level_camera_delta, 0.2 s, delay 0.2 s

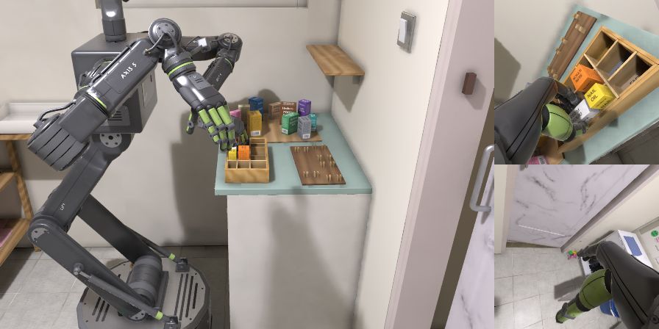R -79 365 859, -1 100 -1, 80 0 -60, 96, tips 15 -12 123, 21 106 124, 4 106 125, -13 107 122, -28 104 102. L -49 639 1405, 0 95 31, -100 -2 5, 23, tips 15 -27 125, 21 -65 126, 4 -65 126, -10 -40 66, -21 -39 59. Base. Camera 708, 0 45 89, 100 0 0

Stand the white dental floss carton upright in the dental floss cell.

R500500500500500500500t500500500 L500501500500500500504t501502499i499497499m500497499r500500500l501500499 B500500500
